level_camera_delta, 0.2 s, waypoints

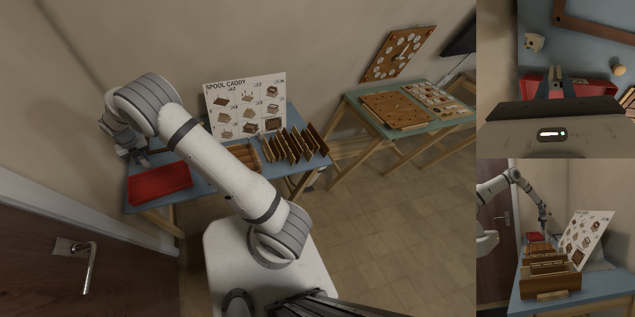R -432 654 438, 0 100 0, 84 0 54, 24. Base. Camera 738, 0 83 56, 100 0 0

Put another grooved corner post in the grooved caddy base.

R511461497500501500476 B500500500
